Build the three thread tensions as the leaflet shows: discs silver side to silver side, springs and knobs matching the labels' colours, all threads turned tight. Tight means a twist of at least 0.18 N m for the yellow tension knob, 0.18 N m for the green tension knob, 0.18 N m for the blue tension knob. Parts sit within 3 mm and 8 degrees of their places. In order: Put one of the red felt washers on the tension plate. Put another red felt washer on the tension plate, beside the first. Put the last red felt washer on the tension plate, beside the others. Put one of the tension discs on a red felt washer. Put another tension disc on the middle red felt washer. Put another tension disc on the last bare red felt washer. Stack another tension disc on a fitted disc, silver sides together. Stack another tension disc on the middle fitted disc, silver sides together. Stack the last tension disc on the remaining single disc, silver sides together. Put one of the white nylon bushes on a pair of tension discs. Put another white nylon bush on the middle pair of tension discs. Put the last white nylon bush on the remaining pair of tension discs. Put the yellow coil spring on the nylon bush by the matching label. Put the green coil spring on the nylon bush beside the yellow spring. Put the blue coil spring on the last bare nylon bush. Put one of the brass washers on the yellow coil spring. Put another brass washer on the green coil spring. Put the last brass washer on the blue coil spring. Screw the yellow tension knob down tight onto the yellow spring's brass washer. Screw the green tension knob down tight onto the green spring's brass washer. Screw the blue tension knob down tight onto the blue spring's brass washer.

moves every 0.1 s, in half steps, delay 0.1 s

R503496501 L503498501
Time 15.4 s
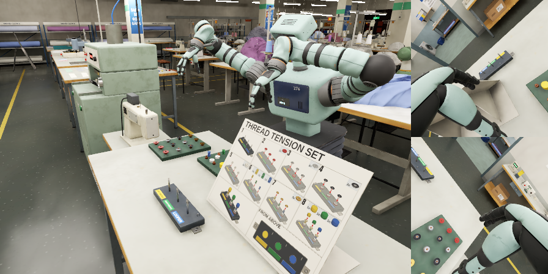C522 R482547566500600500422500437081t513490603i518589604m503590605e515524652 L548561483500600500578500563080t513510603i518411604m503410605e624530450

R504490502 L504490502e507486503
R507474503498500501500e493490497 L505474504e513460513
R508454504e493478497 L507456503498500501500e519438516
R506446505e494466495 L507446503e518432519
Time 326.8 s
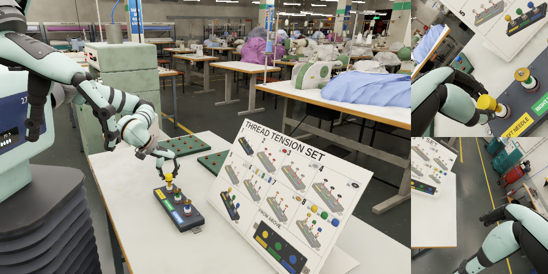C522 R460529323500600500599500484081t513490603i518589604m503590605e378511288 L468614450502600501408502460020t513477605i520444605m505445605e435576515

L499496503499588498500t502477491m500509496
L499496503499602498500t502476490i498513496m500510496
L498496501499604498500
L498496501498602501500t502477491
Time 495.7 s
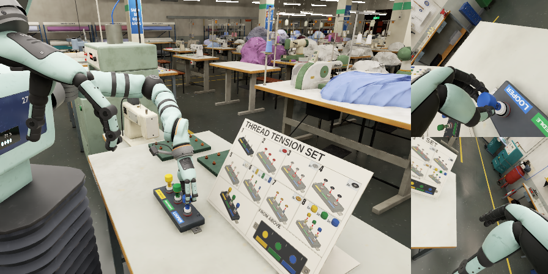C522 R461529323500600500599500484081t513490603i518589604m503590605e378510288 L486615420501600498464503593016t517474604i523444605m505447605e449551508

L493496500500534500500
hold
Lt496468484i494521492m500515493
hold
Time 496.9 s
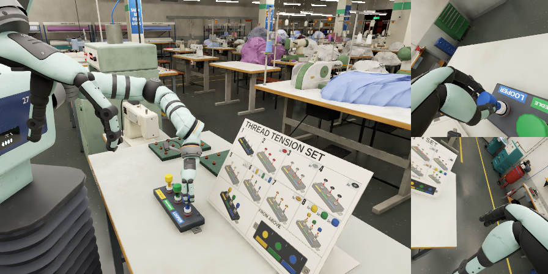C522 R461529323500600500599500484081t513490603i518589604m503590605e378510288 L486615420501600497495503600015t520474603i518442606m503449604e449554506

hold
L496496501500500500500
Lt490469484i497522491
hold
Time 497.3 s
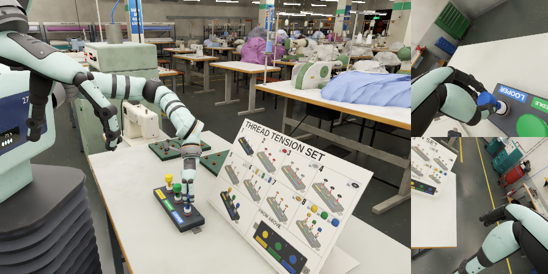C522 R460529323500600500599500484081t513490603i518589604m503590605e378510288 L486615420502600497493503600015t519474603i520443606m503449605e449554506

Lt489469483
L498498501500500500500
Lt488469483
hold
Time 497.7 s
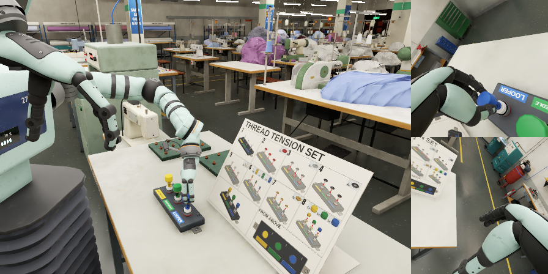C522 R460529323500600500599500484081t513490603i518589604m503590605e378510288 L486615420502600497492504600016t518474603i520442606m504448605e449554506

hold
hold
L491496501501506502500t503485495i499513497m500507497
L485494506502508503500t510514508i500498501m499497502
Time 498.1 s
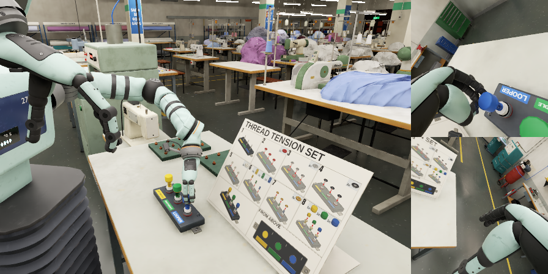C522 R461530322500600501599500484081t513490603i518589604m503590605e378510288 L486616419501600497494503600000t501455594i520447605m505452603e450554505

L484494509501508502500t514520509i500495501m499495501
L487496509t514520508i500494501m499495501
L487498509t514520507i500495500m499496500
L487498506t513518506i500496500m500496500
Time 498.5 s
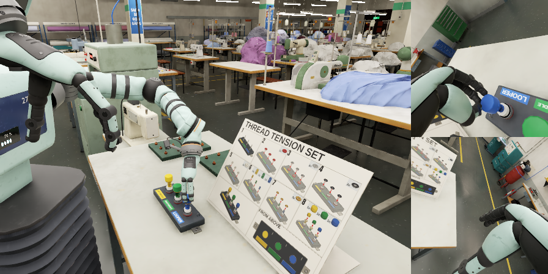C522 R460529323500600500599500484081t513490603i518589604m503590605e378510288 L486613420501600497497503600007t502463598i520441606m503446605e450553505

L489490505t516525506i500493499m500490500
L493476505t510528504i500490500m501484500
L497448502t506520502i500493500m502487500
L496424501t499506500i500497500m502494500
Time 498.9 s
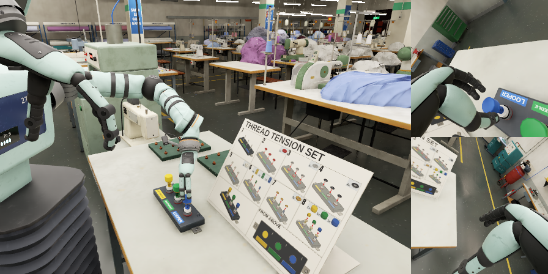C522 R460529323500600500599500484081t513490603i518589604m503590605e378511288 L484607420501600497498503600048t516492605i520431606m504432605e450550506

L489412505500498500500t497498500m501500500
L480410509t496496500i500501500
L464436518501498502500
L454464524
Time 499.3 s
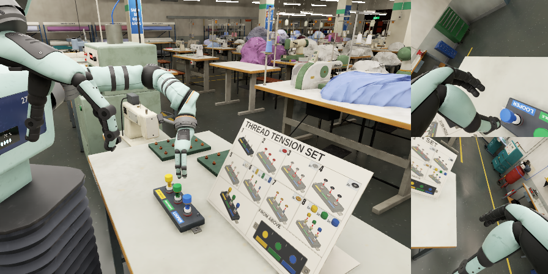C522 R460529323500600500599500484081t513490603i518589604m503590605e378510288 L480591422501600498496502600046t513490604i520432605m505432605e448540511

L460482523
L471492515498500501500e488488518
L484498509
hold
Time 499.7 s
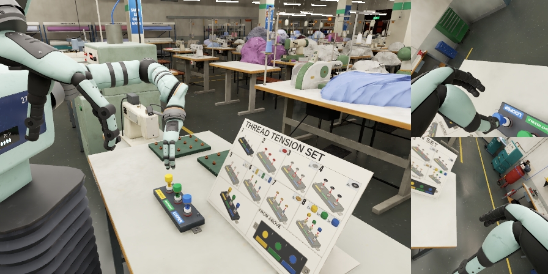C522 R460529323500600500599500484081t513490603i518589604m503590605e378510288 L474589425501600497496503600045t513490605i520432605m505432605e445537516

hold
hold
hold
hold
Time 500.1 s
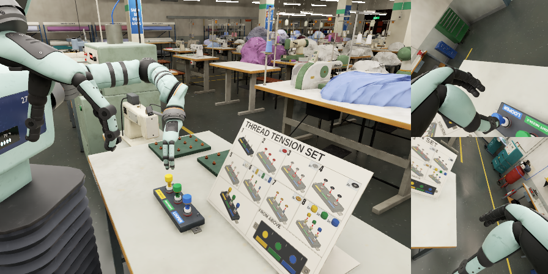C522 R461529323500600500599500484081t513490603i518589604m503590605e378510288 L474589425500600497496503600045t513490605i520432605m505432605e445537516

hold
hold
hold
hold
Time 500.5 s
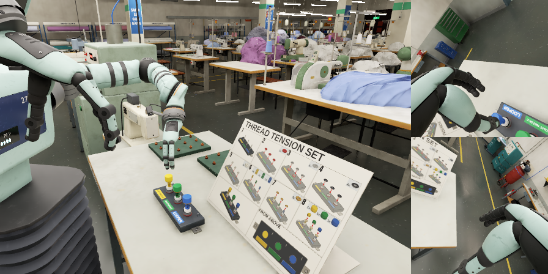C522 R461529323500600500599500484081t513490603i518589604m503590605e378510288 L474589425500600497496503600045t513490605i520432605m505432605e445537516

hold
hold
hold
hold
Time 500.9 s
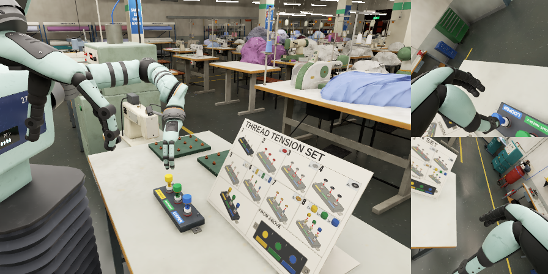C522 R461529323500600500599500484081t513490603i518589604m503590605e378510288 L474589425500600497496503600045t513490605i520432605m505432605e445537516

done
